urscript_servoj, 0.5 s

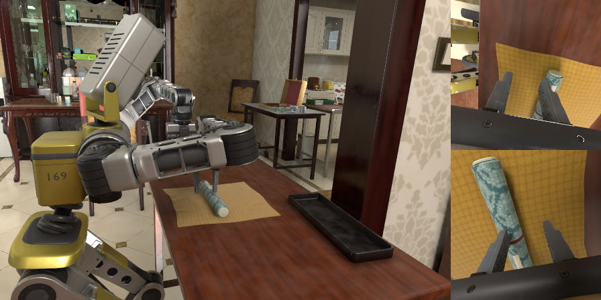R joints 103 18 -92 111 102 -87 3, 337 -5 61, 0 0 -100, -100 0 0, 49. L joints 129 48 -102 131 120 -86 -10, 289 149 128, 1 0 -100, 100 0 1, 38. Torso joints 240. Base. Camera 103 -914 440, 30 92 -26, 95 -30 4
servoj([1.7995, 0.3102, -1.6080, 1.9408, 1.7843, -1.5199, 0.0530]) # right
rq_move(142) # right
servoj([2.2451, 0.8350, -1.7842, 2.2925, 2.0945, -1.5090, -0.1780]) # left
rq_move(166) # left
set_torso([0.240])
set_base([0.000, 0.000, 0.0000])

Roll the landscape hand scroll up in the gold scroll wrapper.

servoj([1.8079, 0.5359, -1.6126, 2.3587, 1.7714, -1.4838, 0.2395]) # right
rq_move(174) # right
servoj([2.1044, 0.7209, -1.9097, 2.4954, 1.8360, -1.2794, 0.0984]) # left
rq_move(174) # left
